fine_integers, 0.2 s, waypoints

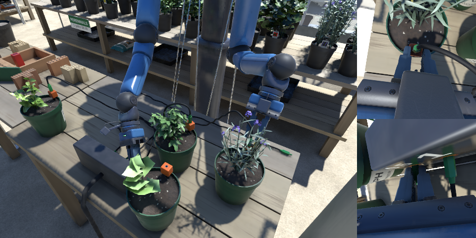R 645 111 58, 50 53 -68, 0 -79 -62, 11. L 425 415 188, 61 0 -79, 0 -100 0, 22. Base. Camera 947 491 669, -63 -42 -65, -56 83 0
64475,11088,5787,-24049,2212,-6474,1088,42542,41479,18849,29729,-20,10120,2162,0,0,0

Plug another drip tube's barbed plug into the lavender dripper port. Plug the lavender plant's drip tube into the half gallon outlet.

66681,10946,6051,-23883,2426,-7028,0,43172,41492,18551,29760,-19,10017,2161,26,-2,-2
